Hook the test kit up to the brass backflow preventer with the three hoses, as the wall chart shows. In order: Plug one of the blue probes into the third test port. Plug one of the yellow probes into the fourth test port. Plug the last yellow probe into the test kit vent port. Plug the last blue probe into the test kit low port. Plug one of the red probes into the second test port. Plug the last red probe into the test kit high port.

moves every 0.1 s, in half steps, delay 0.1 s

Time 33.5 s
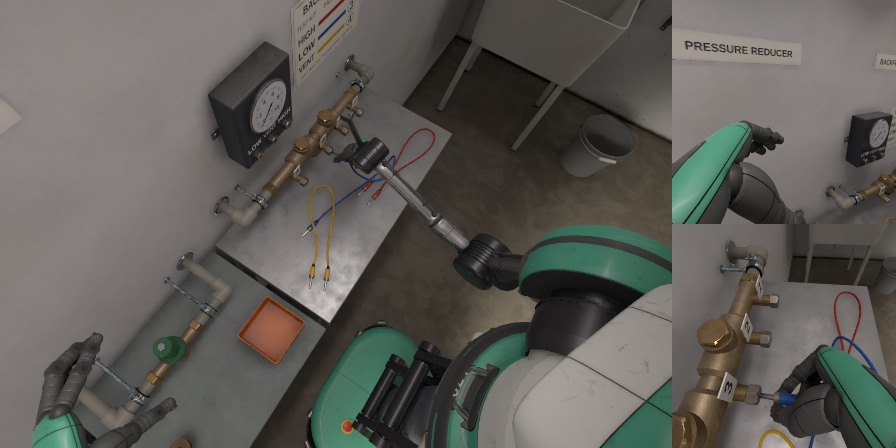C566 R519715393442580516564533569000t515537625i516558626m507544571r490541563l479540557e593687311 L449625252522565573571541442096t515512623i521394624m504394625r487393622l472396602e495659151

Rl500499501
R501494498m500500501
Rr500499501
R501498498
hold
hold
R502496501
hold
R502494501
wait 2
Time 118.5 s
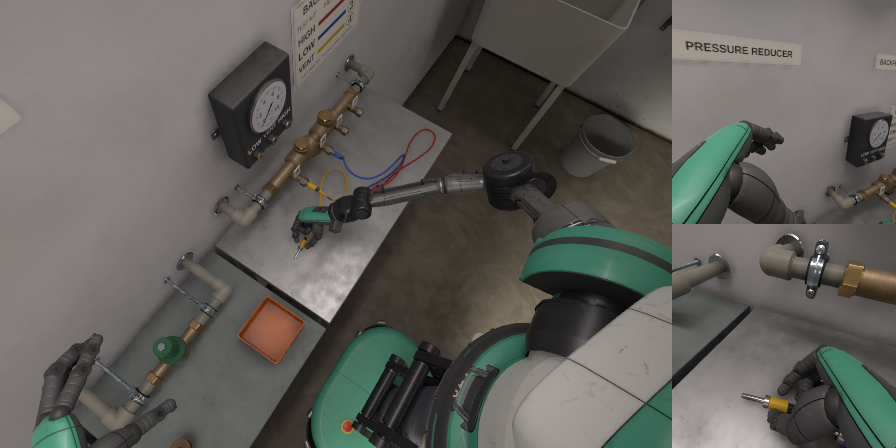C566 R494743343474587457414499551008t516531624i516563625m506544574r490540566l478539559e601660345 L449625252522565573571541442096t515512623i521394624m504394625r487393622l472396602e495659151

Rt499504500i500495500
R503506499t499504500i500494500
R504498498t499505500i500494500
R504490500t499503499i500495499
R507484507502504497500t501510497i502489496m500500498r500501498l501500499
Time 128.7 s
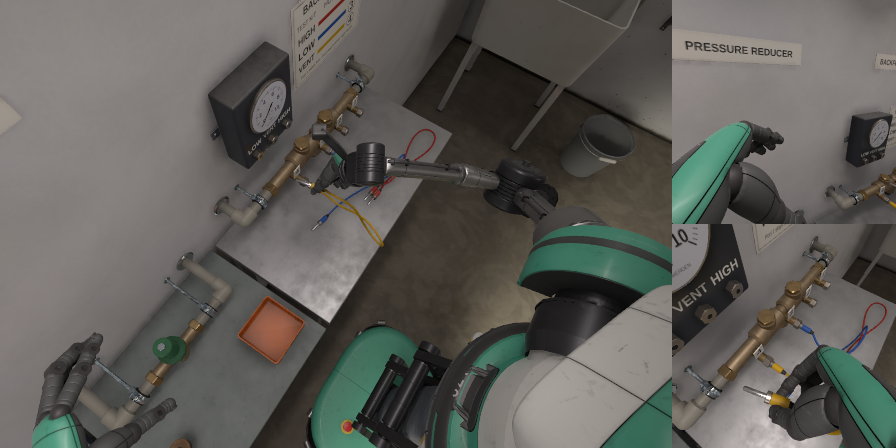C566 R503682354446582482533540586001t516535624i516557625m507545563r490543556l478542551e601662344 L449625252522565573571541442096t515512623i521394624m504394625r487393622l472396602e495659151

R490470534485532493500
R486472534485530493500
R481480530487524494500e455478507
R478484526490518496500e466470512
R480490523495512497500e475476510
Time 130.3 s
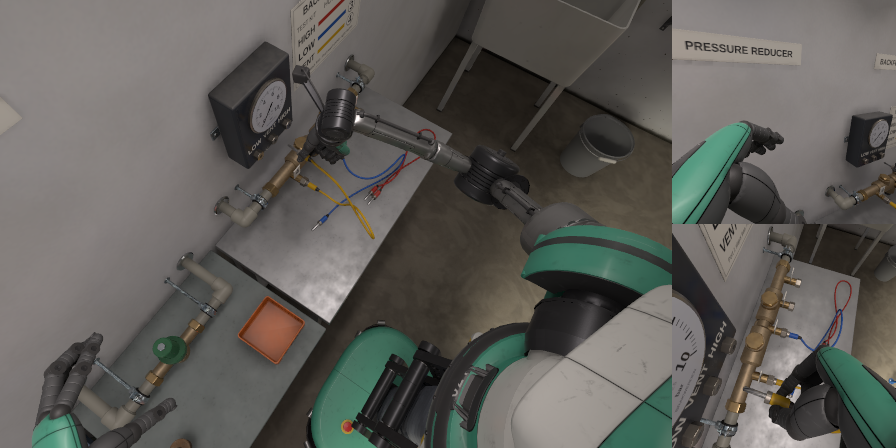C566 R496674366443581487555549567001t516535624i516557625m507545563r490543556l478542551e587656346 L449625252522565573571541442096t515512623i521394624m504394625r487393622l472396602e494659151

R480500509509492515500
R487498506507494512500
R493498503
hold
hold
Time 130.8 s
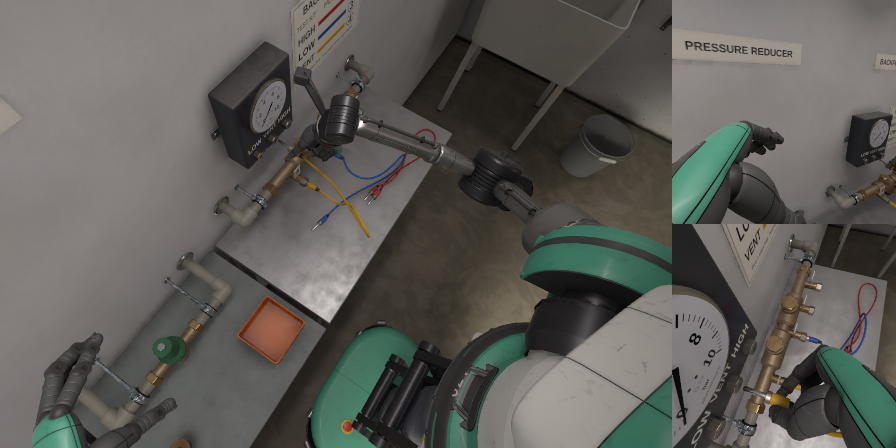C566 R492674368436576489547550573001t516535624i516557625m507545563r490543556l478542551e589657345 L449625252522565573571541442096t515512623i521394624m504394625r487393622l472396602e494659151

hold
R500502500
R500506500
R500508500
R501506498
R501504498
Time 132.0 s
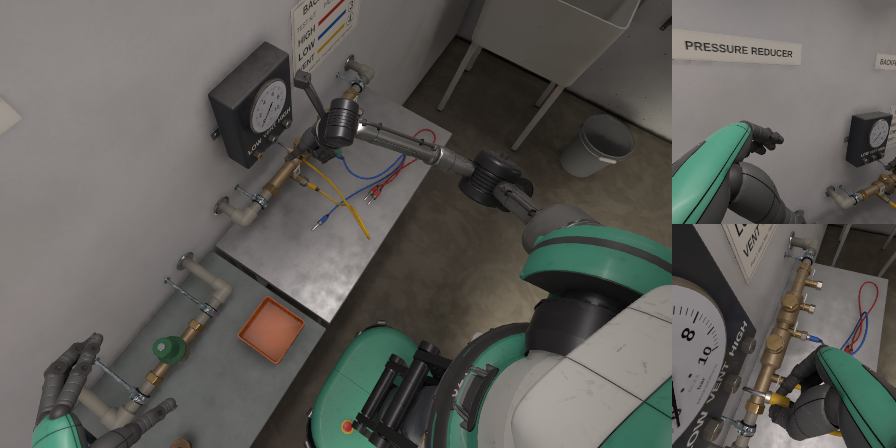C566 R492676368436576489547550573000t517536624i518558626m507545563r490543556l478542551e589658345 L449625252522565573571541442096t515512623i521394624m504394625r487393622l472396602e494659151

R492498505
R491498504i502475489
R492498505
R492496505
R492494505
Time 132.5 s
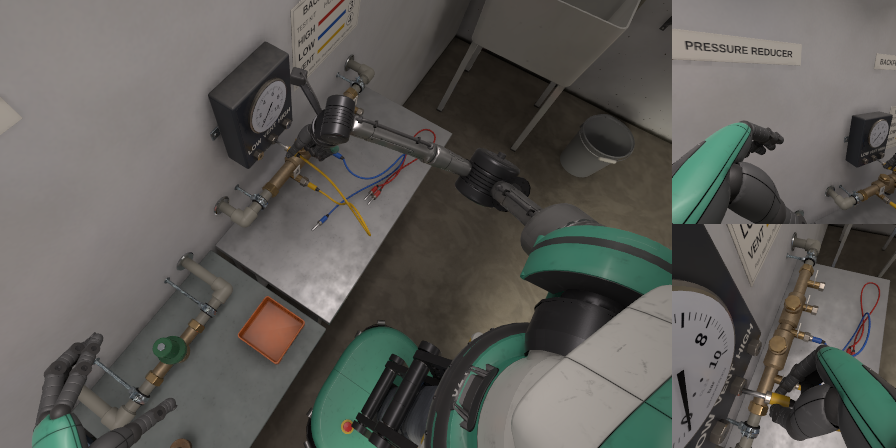C566 R490675369436576489547550573000t515537624i518558626m507545563r490543556l478542551e587657345 L449625252522565573571541442096t515512623i521394624m504394625r487393622l472396602e494659151

R491494506
R493496507t506522491i502475488
R494498506
R498500503
Rt507523491i502476489
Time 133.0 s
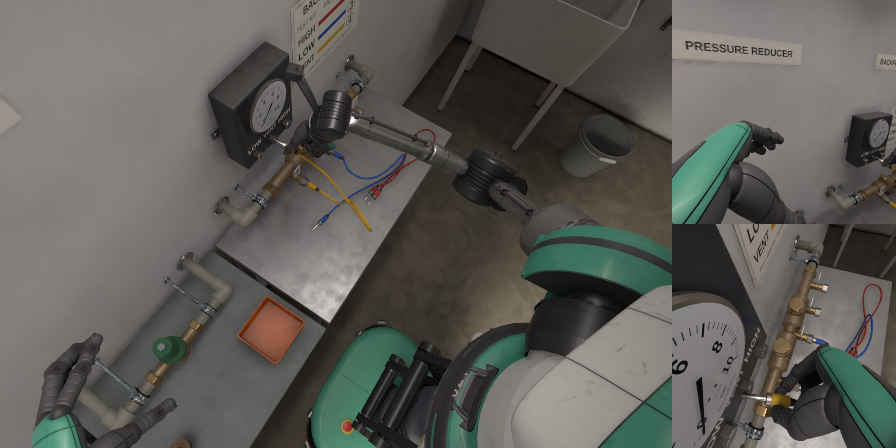C566 R488674371436576489547550573000t514536624i518557626m507545563r490543556l478542551e586657345 L449625252522565573571541442096t515512623i521394624m504394625r487393622l472396602e494659151

hold
R500500500500500500500
hold
Rt508523490i502476488
R506500499
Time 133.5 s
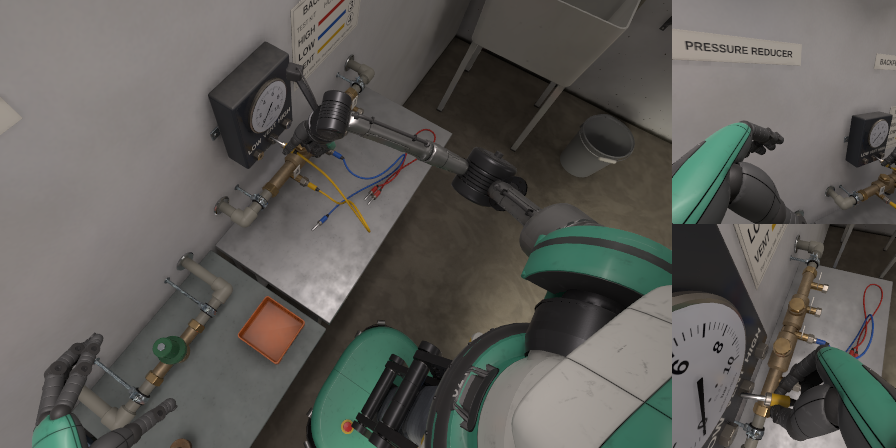C566 R488674371436576489547550573000t515536624i519557626m507545563r490543556l478542551e586657345 L449625252522565573571541442096t515512623i521394624m504394625r487393622l472396602e494659151

R510500495
R514502493499502497500t508525490i503478490
R517502492496504495500
R512500493491508487500
R506500494489512481500t501523491i501477489
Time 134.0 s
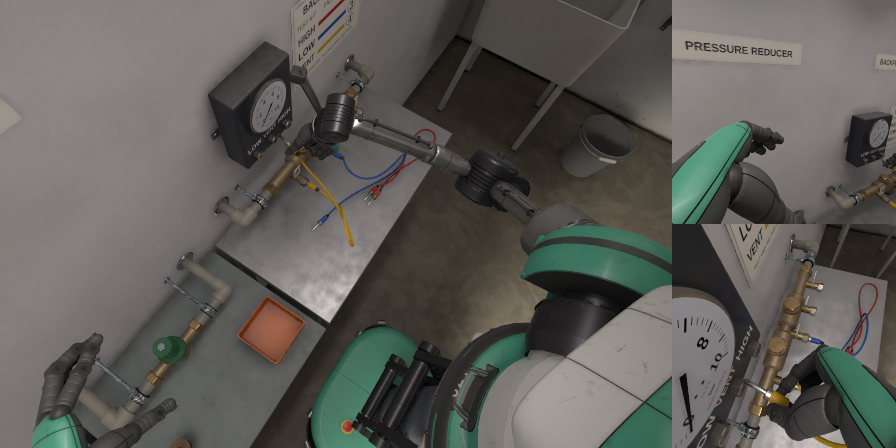C566 R491675369437577489549550571000t521537624i520556625m507545563r490543556l478542551e586657345 L449625252522565573571541442096t515512623i521394624m504394625r487393622l472396602e494659151

R500500496489512481500
R499500494491510485500t500515495i499483493
R499500497495506490500t499509498i501490497
hold
R502498501t499509497
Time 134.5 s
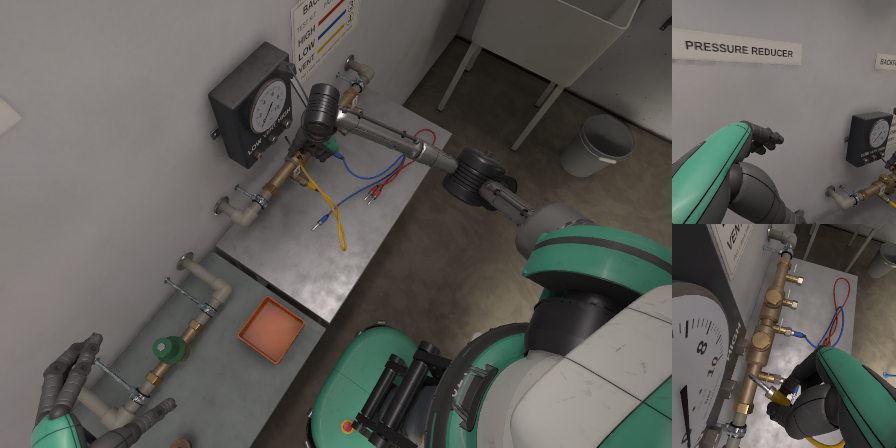C566 R492676368447584487561548563000t520540624i517553624m507545563r490543556l478542551e579655344 L449625252522565573571541442096t515512623i521394624m504394625r487393622l472396602e494659151

Rt496507498i501493498
Rt497509496i502491496
Rt496496501i499504501m500499503r500499502l500499502
Rt497501501i500499501m499498512r500497510l501497509
hold
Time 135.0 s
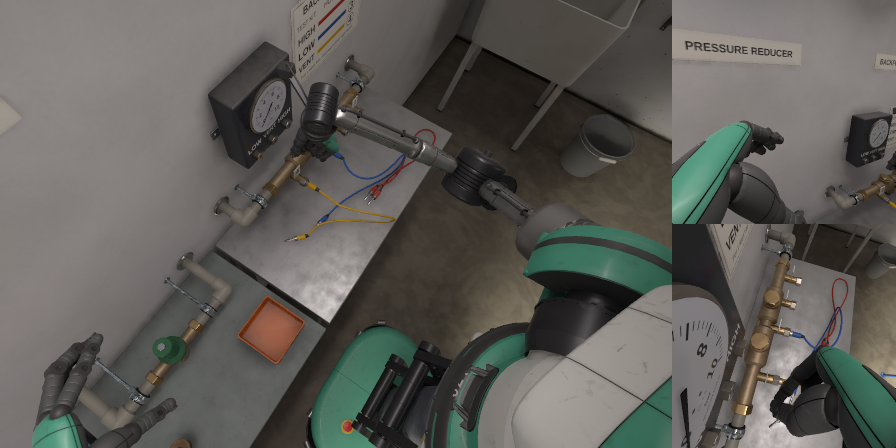C566 R492675368447584487561548563000t517540624i517553625m507544564r490542557l478541552e579655344 L449625252522565573571541442096t515512623i521394624m504394625r487393622l472396602e494659151

hold
R503500495502496501500t500502499i501496499m500501502
R505502489504492500500t500500499i500499499
R505508482507486500500t500494500i499506500
R506514475512480500500t500489500i498514500
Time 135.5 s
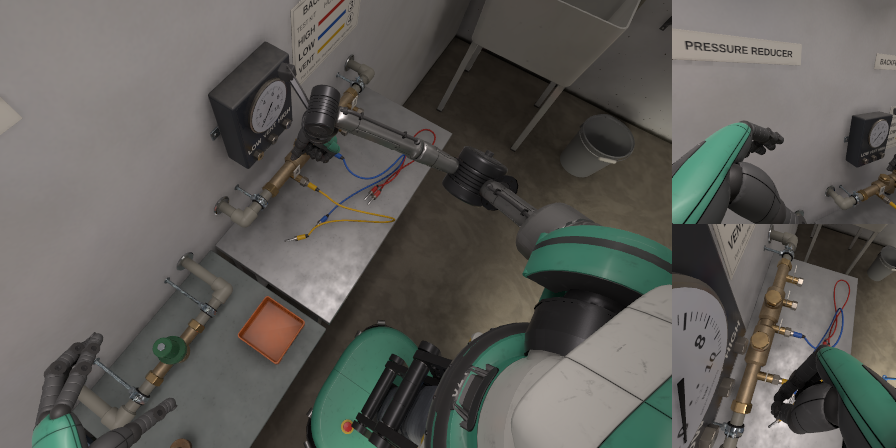C566 R492676366447584487559547566000t515539624i517552626m506544574r490540566l479539560e581656344 L449625252522565573571541442096t515512623i521394624m504394625r487393622l472396602e494659151

R508522469514474500500t500489500
R509530463516470501500
R507542464516468501500
R505552465516466501500
R503560469519466500500
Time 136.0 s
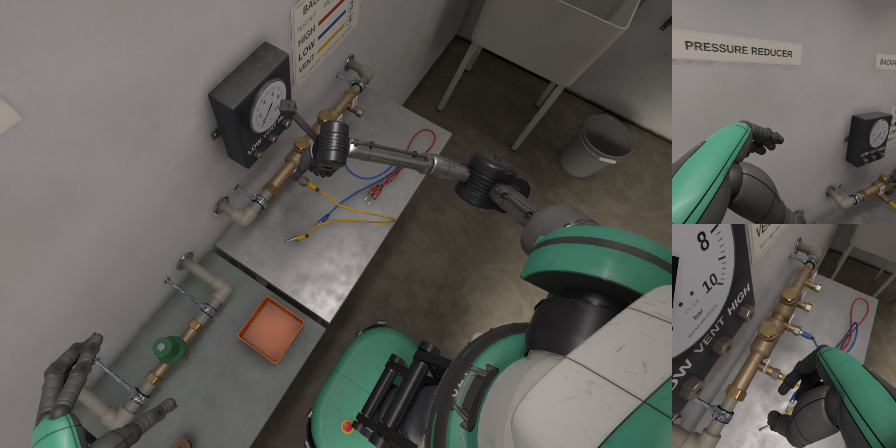C566 R494684358451586486539536585012t515528624i515565626m506544574r490540566l479539560e590660344 L449625252522565573571541442096t515512623i521394624m504394625r487393622l472396602e494659151

R502566471519468500500
R501570472516468501500
R502574475516468501500e534508498
R501578479518468502500
R499580483518468502500
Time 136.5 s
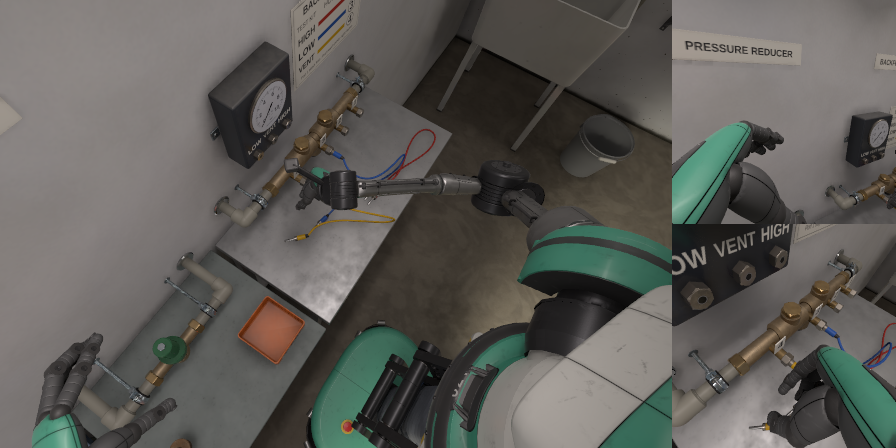C566 R494703351455588487511520597012t515528624i515565626m506544574r490540566l479539560e599663343 L449625252522565573571541442096t515512623i521394624m504394625r487393622l472396602e494659151

R500582486518466502500
R500582486518468502500
R501582491516472501500
R500580493513474501500e505512492
R502576497512480500500e501512491
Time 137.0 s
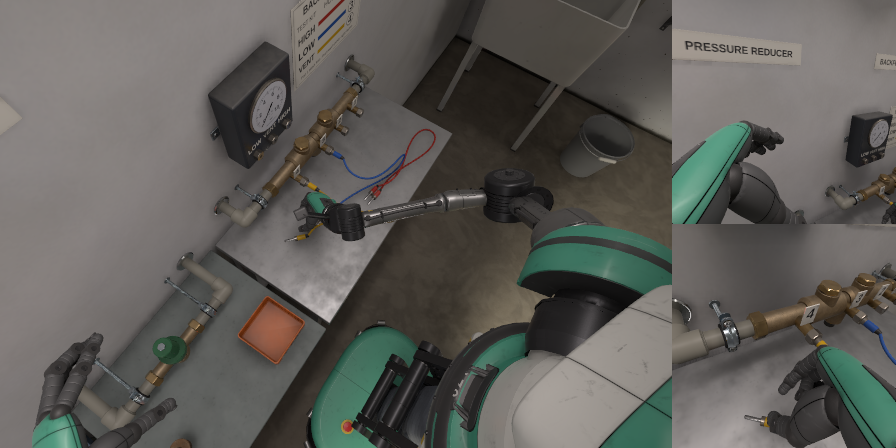C566 R494725347458590488483505598012t515528624i515565626m506544574r490540566l479539560e603667340 L449625252522565573571541442096t515512623i521394624m504394625r487393622l472396602e494659151

R503566499507488500500
R502548501504494500500
R502534501502498501500
R500516500
hold
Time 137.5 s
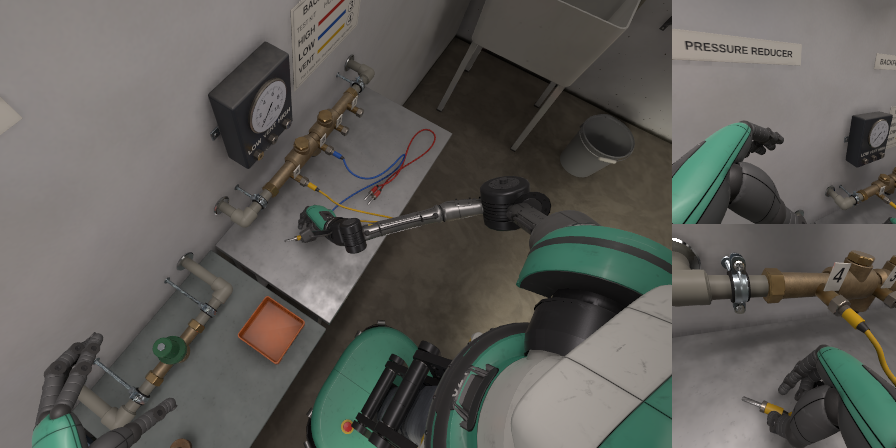C566 R494739347459591489475500597012t515528624i515565626m506544574r490540566l479539560e602670337 L449625252522565573571541442096t515512623i521394624m504394625r487393622l472396602e494659151

hold
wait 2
R500502500
R500504500
R500506500499500502500
R499508502
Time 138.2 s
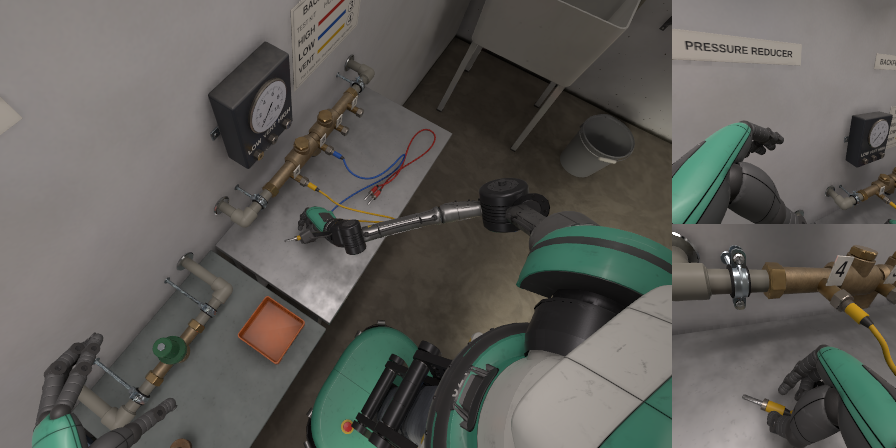C566 R494740347459590489475500597012t515528624i515565626m506544574r490540566l479539560e602671337 L449625252522565573571541442096t515512623i521394624m504394625r487393622l472396602e494659151

R499512502499500502500
R498512499
R501512498
R501510498
R500510500
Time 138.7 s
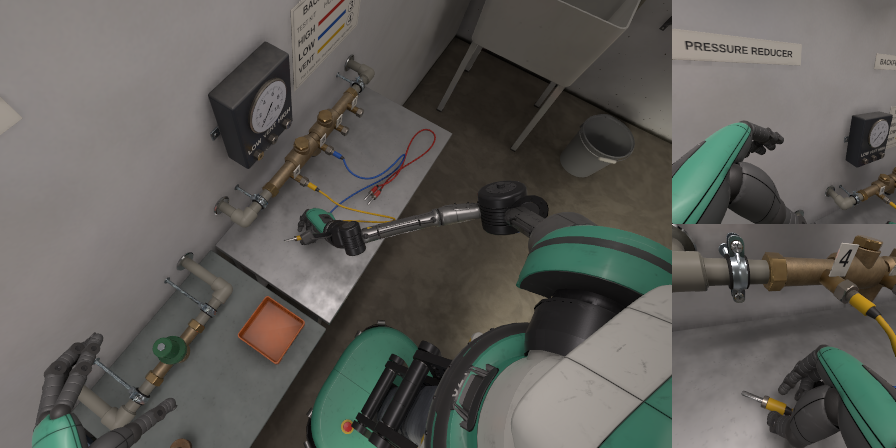C566 R494743347458590489475500597012t515528624i515565626m506544574r490540566l479539560e602672336 L449625252522565573571541442096t515512623i521394624m504394625r487393622l472396602e494659151

R500510500
R500512500
R500500500
Ri500502500
hold
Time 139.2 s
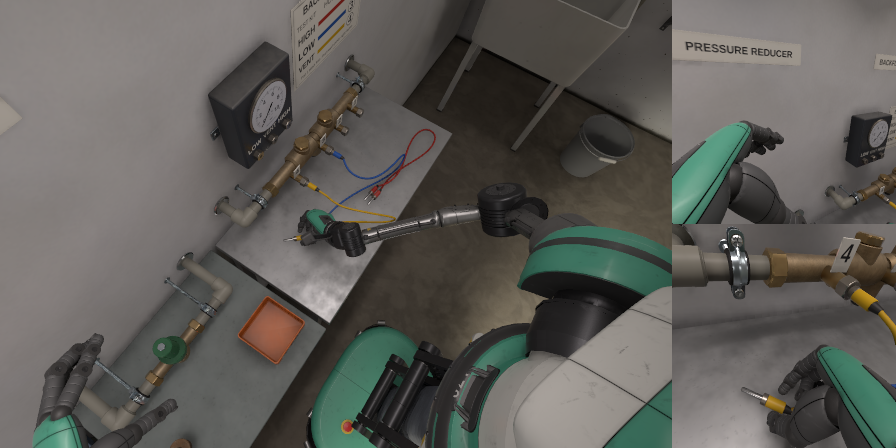C566 R494743347458590489475500597012t515528624i515565626m506544574r490540566l479539560e601672335 L449625252522565573571541442096t515512623i521394624m504394625r487393622l472396602e494659151

R500500500
hold
hold
hold
R498504499t500504500i500496500
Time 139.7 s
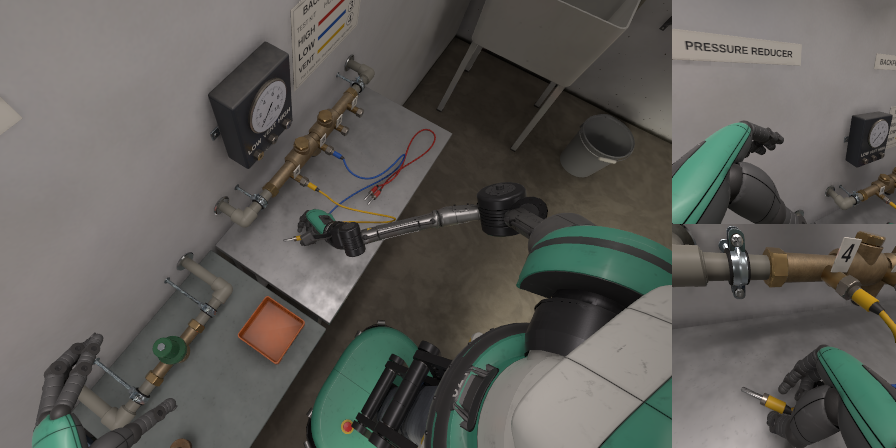C566 R494743347458590489475500597012t515528624i515566625m506544574r490540566l479539560e601672335 L449625252522565573571541442096t515512623i521394624m504394625r487393622l472396602e494659151

R496506500t500505500i500495500
Ri500495500
Rt499504500i500495500
Rt499504500i500494500
Rt499504500i501494500
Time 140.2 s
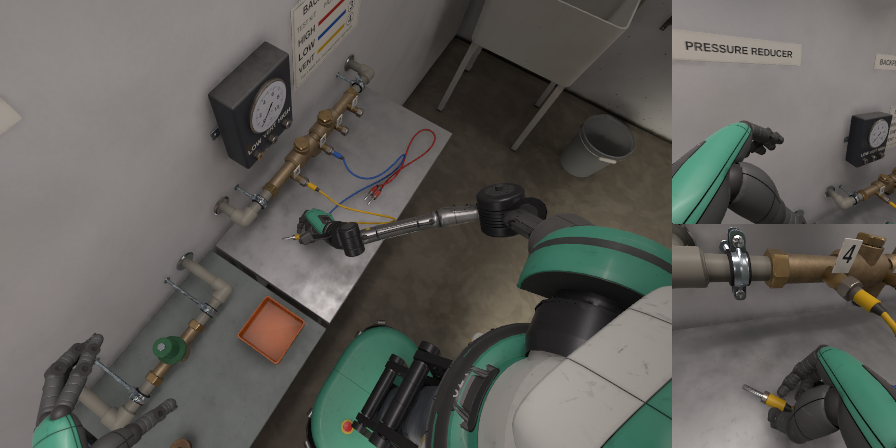C566 R493743347458590489475500597005t516532625i515560626m506544574r490540566l479539560e601672335 L449625252522565573571541442096t515512623i521394624m504394625r487393622l472396602e494659151

Rt499505500i501493500
Rt500504499i501494499
R501500498t500511497i502488496m500500498r500500498l500500498
R503492499t501517494i503483493m500500497r500500497
R507482504500494500500t501518494i503482493m500500497l501500497
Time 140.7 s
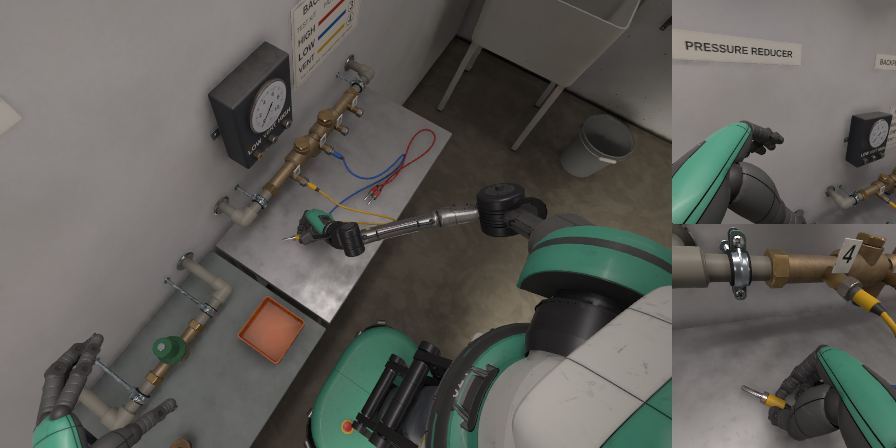C566 R494743347458590489475500597002t515534625i516557626m506544573r490540564l479539558e601672335 L449625252522565573571541442096t515512623i521394624m504394625r487393622l472396602e494659151

R514480511501488498500t501514496i502487495m500500497r500500497l501501497
R523484517501482498500t500509497i501491497m500500497r500500497
R529492521501480498500m500500497l500500498
R529498521499478497500m500500497r500500497l500500498
R526502519499480497500m500500497l500500498
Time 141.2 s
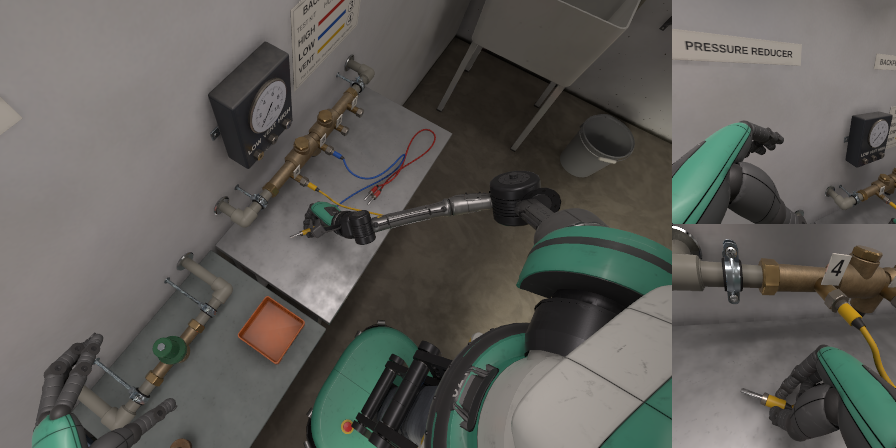C566 R500740351462591483460500592002t515534625i516557626m506544568r490540560l479540555e608666341 L449625252522565573571541442096t515512623i521394624m504394625r487393622l472396602e494659151

R516506512501488498500
R507514504m500500497r500501499l500501498
R502514501
R500510500
Rt501511498i502490497r500501499
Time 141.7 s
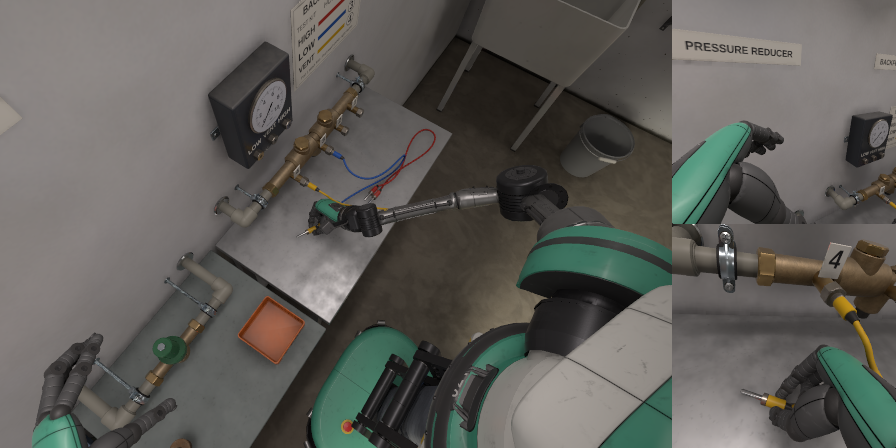C566 R502742353463591482455500590002t515534625i516557626m506544565r490541558l478541552e610665341 L449625252522565573571541442096t515512623i521394624m504394625r487393622l472396602e494659151

Rt501512497i502488496m500501499l500501499
Rt501514496i502486495r500501499
Rt501515495i502485494m500501499r499501499
Rt501517495i502483494m500500499
Rt501516495i502484494r499501499
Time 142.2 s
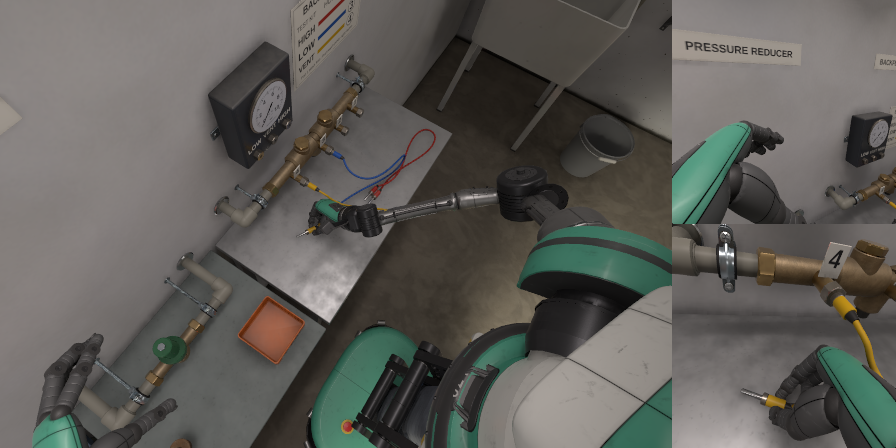C566 R502742353463591482455500590002t515534625i516557626m506545563r490542557l478542551e610665341 L449625252522565573571541442096t515512623i521394624m504394625r487393622l472396602e494659151

R500510500t501513496i502488496r500501499
R500514500t501511497i502490497
Rt500509497i501492497
Rt500508498i501493498m500499502r500499501l501499501
Rt500507498m500499503r500499503l501499502
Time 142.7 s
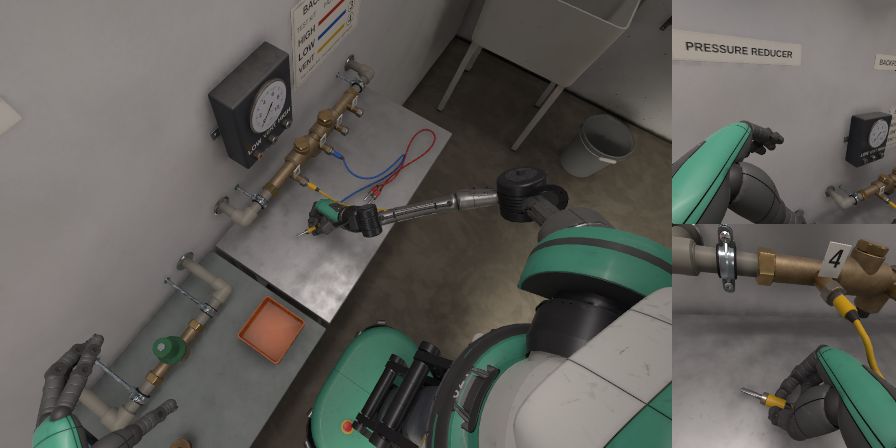C566 R502742353463591482455499590003t516533625i516557626m506545563r490543556l478542551e609665341 L449625252522565573571541442096t515512623i521394624m504394625r487393622l472396602e494659151

Rt500506499i501494499m500499504l501499503
Rm500500504r500499503
Ri500495499m500500503r500499503l500499503
Rm500500503
Rr500500502
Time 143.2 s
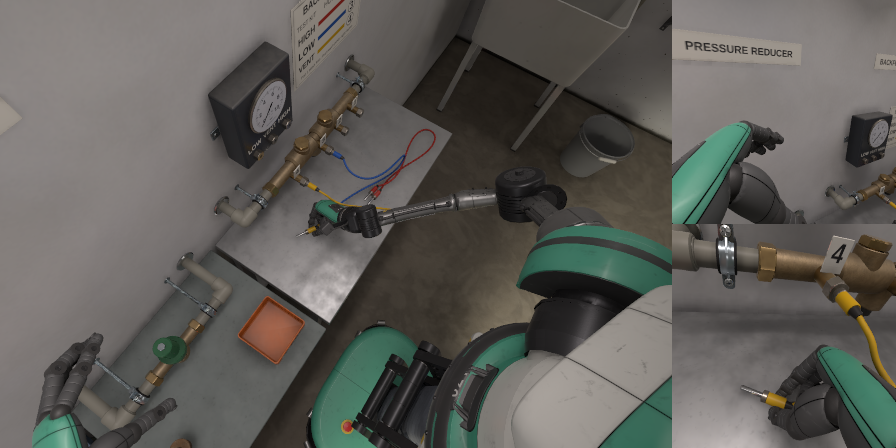C566 R502743353463591482455500589002t516534625i516557627m506544569r490541561l478540556e609666341 L449625252522565573571541442096t515512623i521394624m504394625r487393622l472396602e494659151

Ri501495498m500500502r500500502l501500501
Rt500509498i502491497l501500501
R502502501t501515495i503485494m500500499r500500499l501500500
R502500501t502522492i504478491m500500497r500500497l500501498
R501498503t502523491i504477490
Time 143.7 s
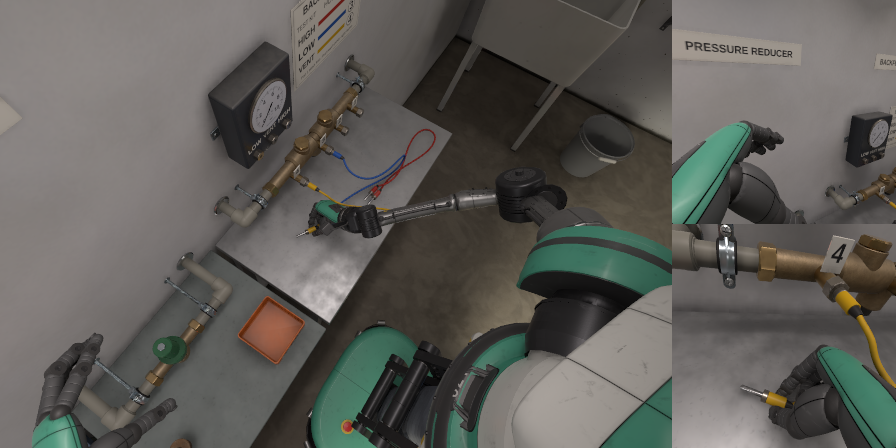C566 R502743353463591482455500590000t516535625i516556626m506544569r490541561l479540556e609666341 L449625252522565573571541442096t515512623i521394624m504394625r487393622l472396602e494659151

Rt501518494i503482493m500500497r500500497l500500498
R499496502t500511496i502489496m500500497r500501497l500501498
R498496499t500511497m500500497l500501498
R498494496m500500497r500501497l500501498
R495490492l500501498
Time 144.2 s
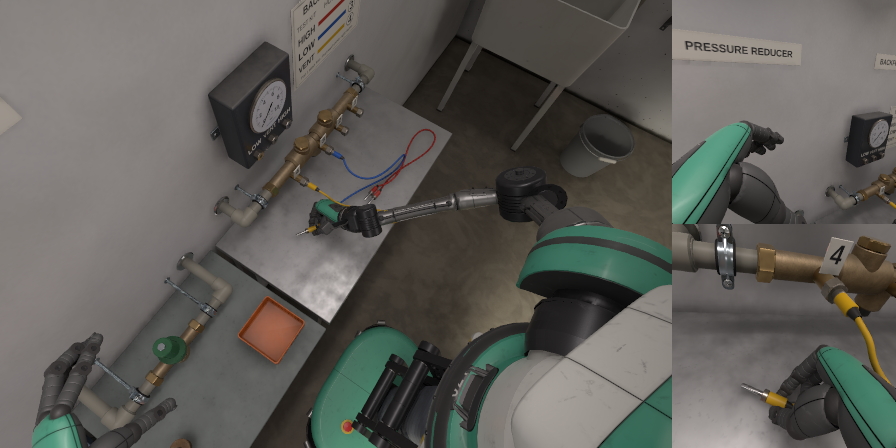C566 R502743353463591482456500590001t516534625i516555626m506544565r490542558l478541553e609665341 L449625252522565573571541442096t515512623i521394624m504394625r487393622l472396602e494659151

R491486485500502500500
R488478478500506500500m500501498r499501499e492498502
R487466475497510501500
R490452475496512500500
R494438480493518500500
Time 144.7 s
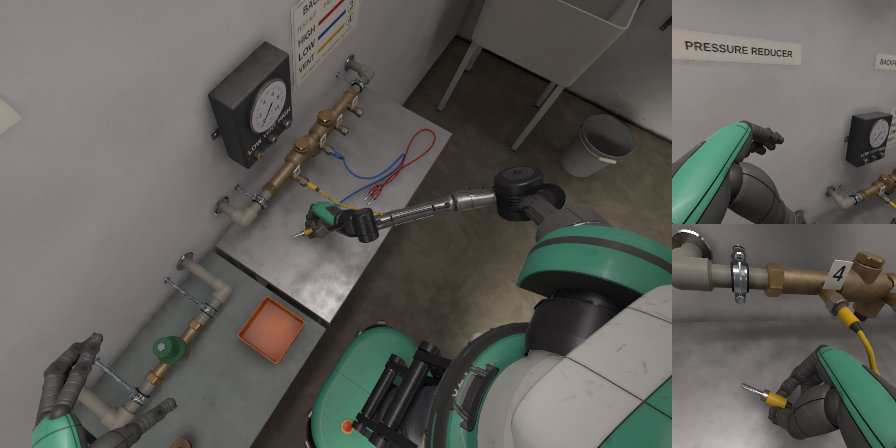C566 R499735347462591483461501592001t515534625i516555626m507545562r489543556l478542551e608665341 L449625252522565573571541442096t515512623i521394624m504394625r487393622l472396602e494659151

R497428486488524500500
R502422494483528501500t501514496i502488496
R504418500483530501500t501516495i502485495
R505418508483532501500t502518494i503483494e498480515
R506420513481534500500t502520493i503481492
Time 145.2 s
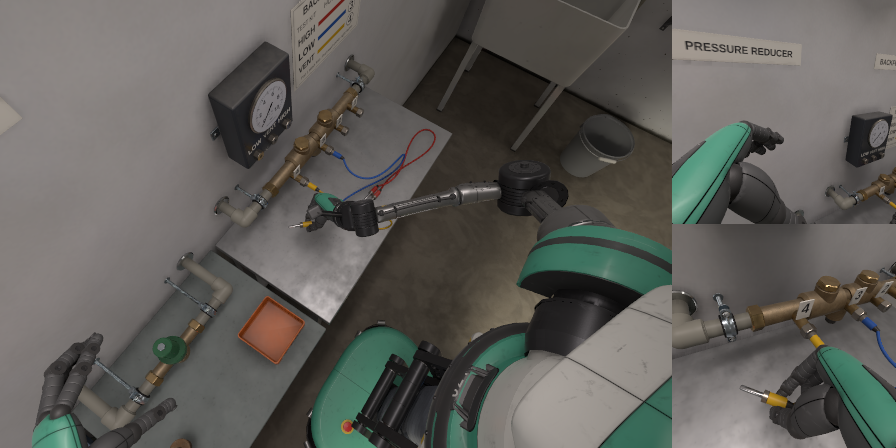C566 R499715346456588481486514598000t515535625i516555626m507545562r489543556l478542551e608661344 L449625252522565573571541442096t515512623i521394624m504394625r487393622l472396602e494659151

R505422518480534501500t503522492i504479491
R506426520480534501500t503523491
R505428525481534500500
R505430525481534500500
R502434527480534501500
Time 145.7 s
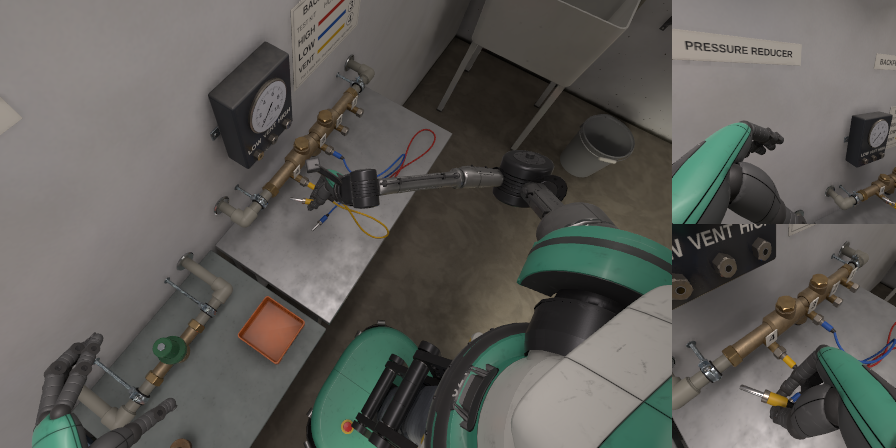C566 R501695352449584481516531594000t515535625i516555626m507545562r489543556l478542551e606658346 L449625252522565573571541442096t515512623i521394624m504394625r487393622l472396602e494659151

R501440529480532501500e479486508
R499444531483532501500e476486508
R498448532483534501500
R495456530483532501500
R491460530483528501500
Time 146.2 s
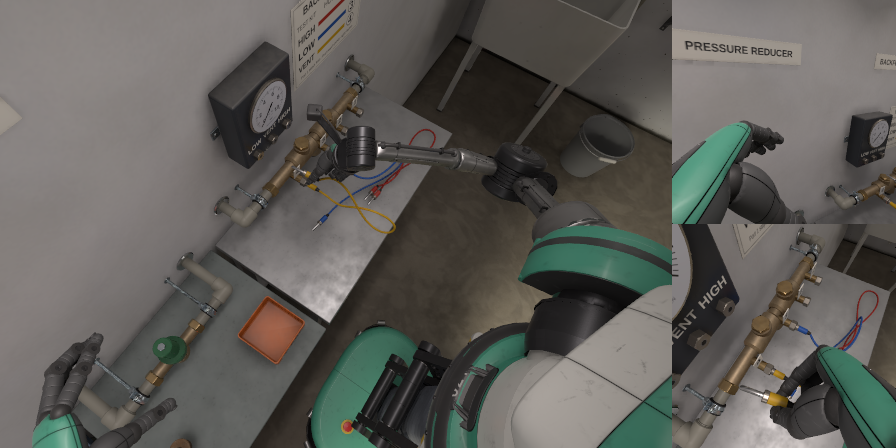C566 R500680359442580483542547578000t515536625i516555626m507545562r489543556l478542551e599656348 L449625252522565573571541442096t515512623i521394624m504394625r487393622l472396602e494659151

R486466529487522501500
R486474526491516499500
R487482520496510500500
R490490515
R496496507
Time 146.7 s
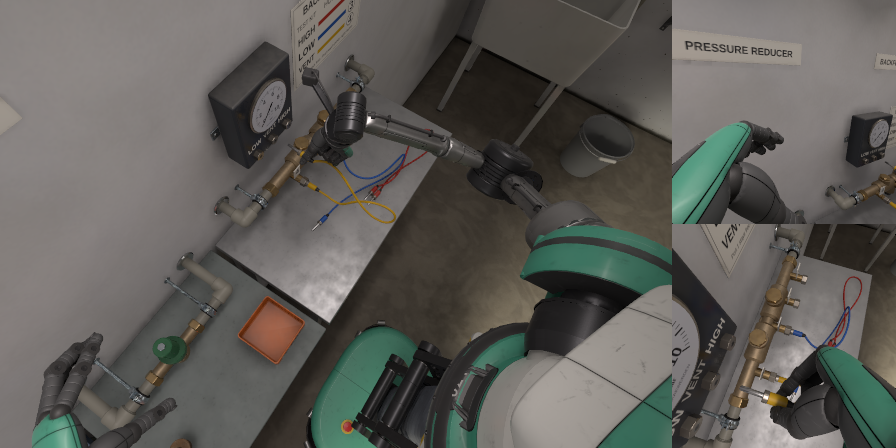C566 R497674366440578485551553568000t514536625i516555626m507545562r489543556l478542551e592654348 L449625252522565573571541442096t515512623i521394624m504394625r487393622l472396602e494659151

R499498502t502517494i503484493
Rt502511496i502490496
Rt502511497
hold
R496500502
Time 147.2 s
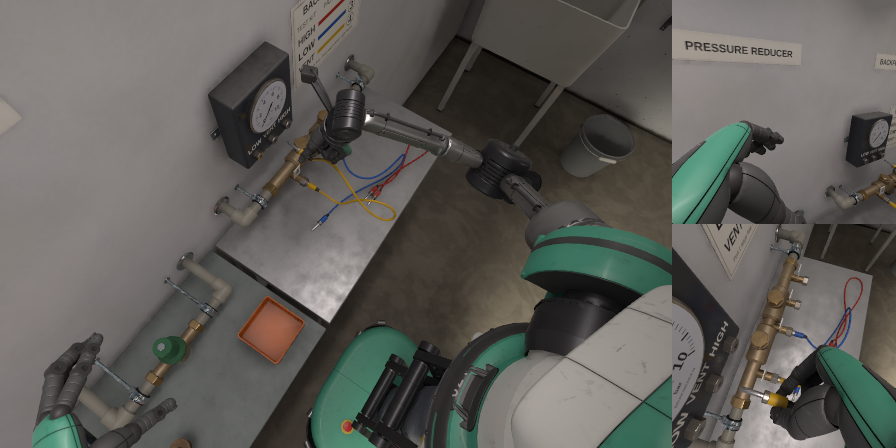C566 R497674366439578485551553568000t514535625i517555626m507545562r489543556l478542551e592654348 L449625252522565573571541442096t515512623i521394624m504394625r487393622l472396602e494659151

R491500504499500497500
R485502505498500496500
R482502505496498495500
R482502505496498495500
R484502506498498496500
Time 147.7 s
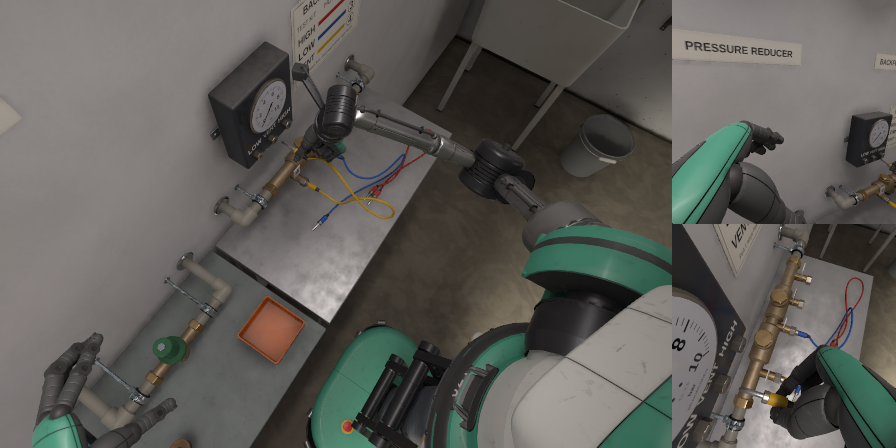C566 R493675367442580482552553567000t514535625i517555626m507545562r489543556l478542551e587653347 L449625252522565573571541442096t515512623i521394624m504394625r487393622l472396602e494659151

R488502504
R493500503501500498500
R496498502
hold
hold
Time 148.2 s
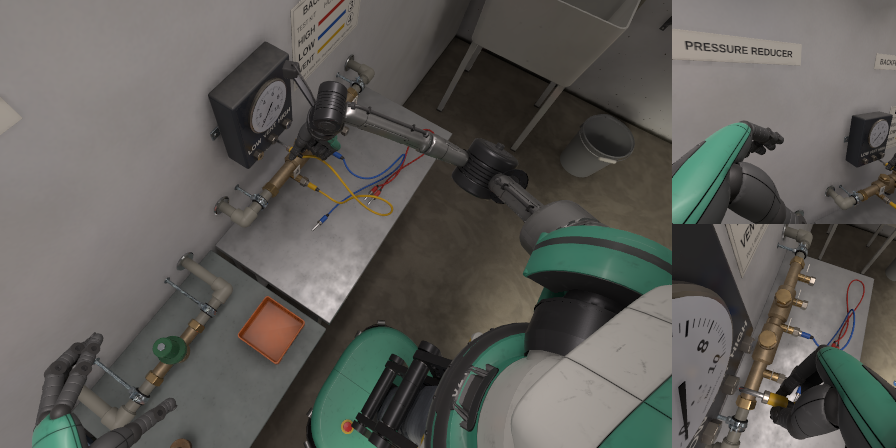C566 R491675368444581482552552568000t514535625i517555626m507545562r489543556l478542551e584653347 L449625252522565573571541442096t515512623i521394624m504394625r487393622l472396602e494659151

hold
R500502500
R499504502
R496504502498500499500
R492502505t503512497
R492498505
R492496505
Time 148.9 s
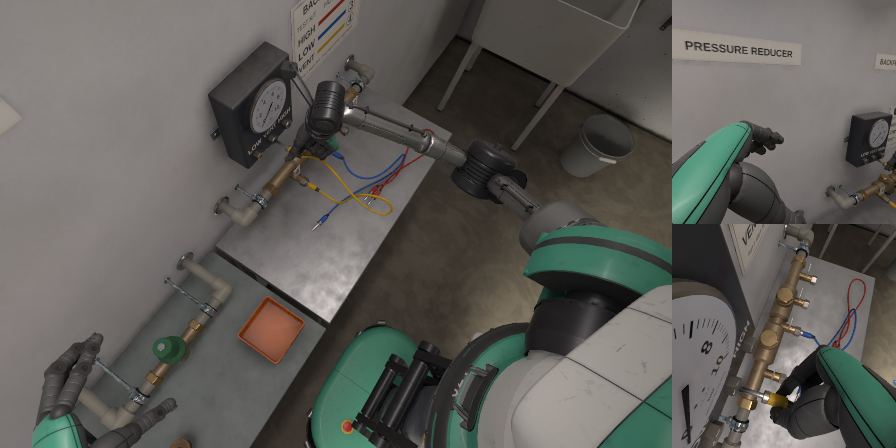C566 R490676369444581481552552567000t514535625i517556626m507545562r489543556l478542551e583652347 L449625252522565573571541442096t515512623i521394624m504394625r487393622l472396602e494659151

R492494505
R492496505
R492496505
R495494504
Rt503512496i501488496
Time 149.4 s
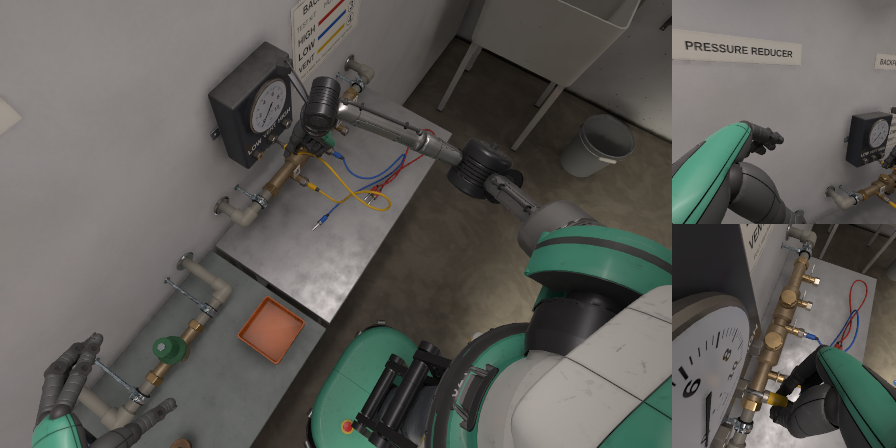C566 R488675370444581481553552567000t515536625i516556626m507545562r489543556l478542551e581652346 L449625252522565573571541442096t515512623i521394624m504394625r487393622l472396602e494659151

Rt504514495i502486495
Rt504516494i503484494
Rt504518494i503481493
hold
R501498503502502504500t504514496i503485495
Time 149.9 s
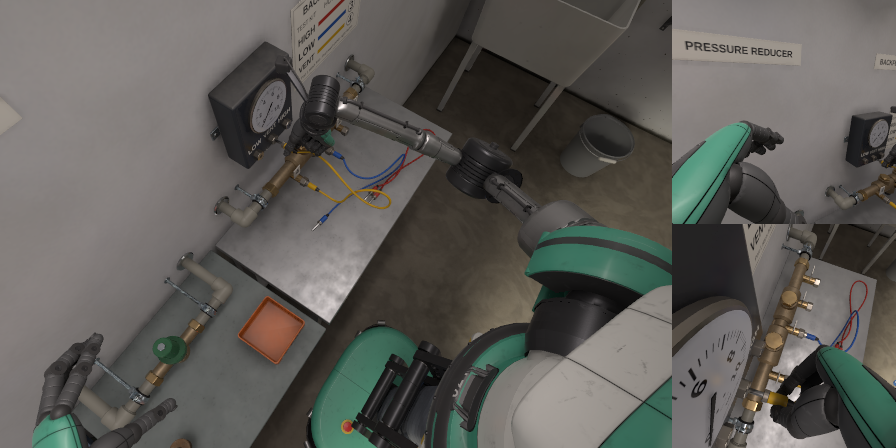C566 R488675370444581481553552567000t515536625i516556626m507545562r489543556l478542551e581651346 L449625252522565573571541442096t515512623i521394624m504394625r487393622l472396602e494659151

R502496501505504508500t503511497i502488496
R502494501508508510500t503509497i501491497
R502492504509510513500t503508498i501492498m500500501
R502492504509508513500t501507498m500499502r500499501l501499501
R502492504508508510500i501492498m500499504r500499502l501499502
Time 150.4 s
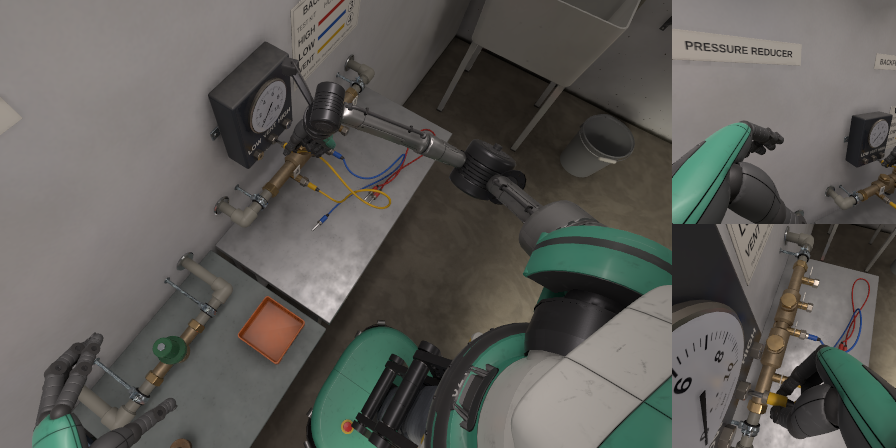C566 R489674370437577489552552567001t514535625i516557627m507545563r489543556l478542551e585654347 L449625252522565573571541442096t515512623i521394624m504394625r487393622l472396602e494659151

Rm500499504r500499503l501499503
R501494503502502504500t502506499i501492498m500500504r500499503l501499503
Rm500500503r500499503
Rm500500503r500500503l500499502
hold
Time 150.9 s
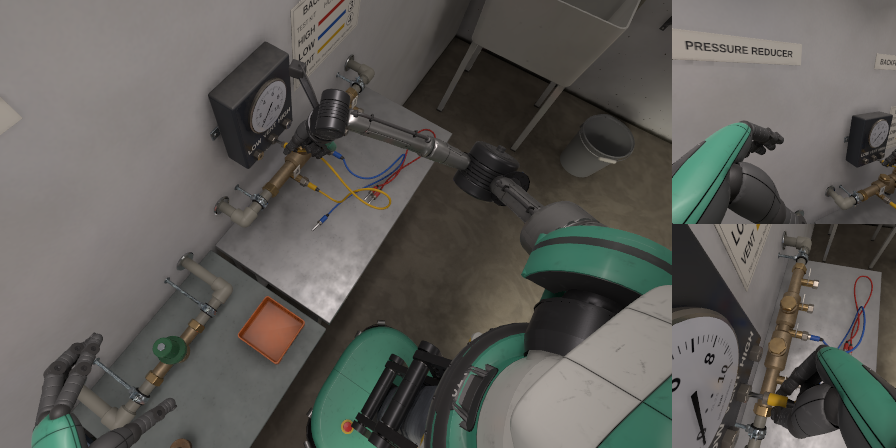C566 R489673371434575493552552567001t513535625i515558627m507544568r490541560l479540555e586654347 L449625252522565573571541442096t515512623i521394624m504394625r487393622l472396602e494659151

Rm500500502r500500502l500500502
Rl501500501
hold
Rr500500501l501500501
Rm500500501
R501494503r500500501
R502494504i501492498r500500501
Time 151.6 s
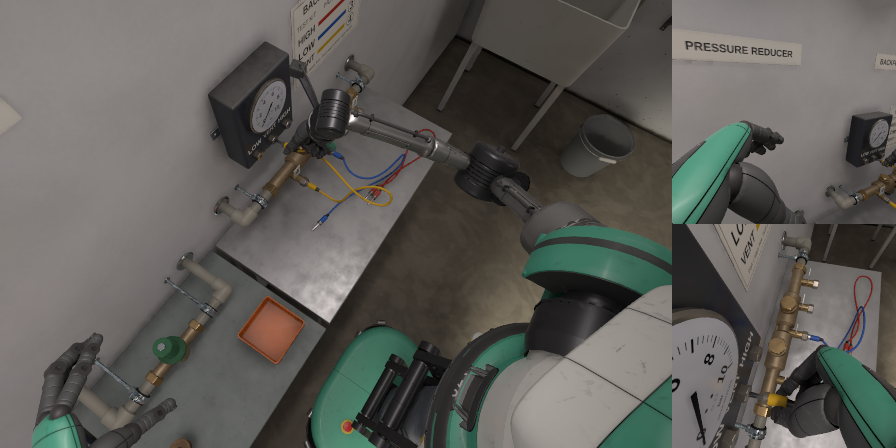C566 R489673371434575493552552567001t513535625i515558627m507544571r490540563l479540557e586654347 L449625252522565573571541442096t515512623i521394624m504394625r487393622l472396602e494659151

R501492506e501490506
hold
Rr500500501
hold
hold
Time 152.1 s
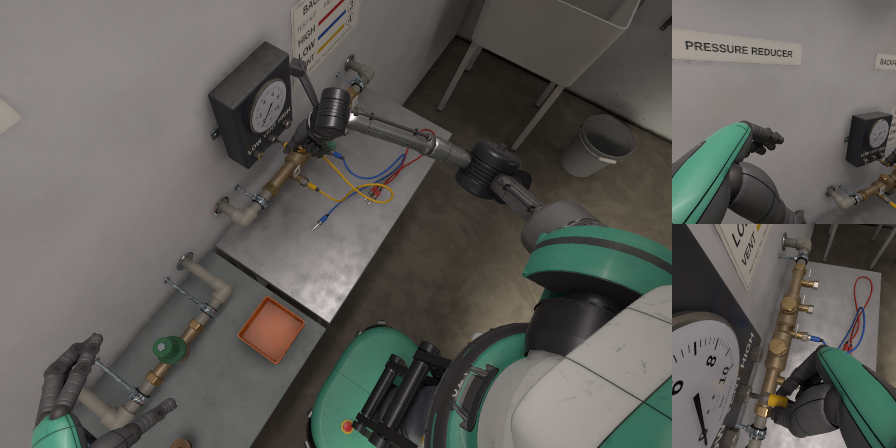C566 R489673371434575493552552567001t513535625i515559627m507544571r490540563l479540557e586653347 L449625252522565573571541442096t515512623i521394624m504394625r487393622l472396602e494659151

Rm500500501
hold
R501496503502502501500t503509498i502488497
R502498501502504504500t503516495i503481494m500500498r500501499l500500499
R501502498505506508500t504524491i505473489m500500497r500501497l500500498
R499504497505506510500t505526490i506471488m500500497
R498504496505506510500i505472488m500500497r500500497l501501498
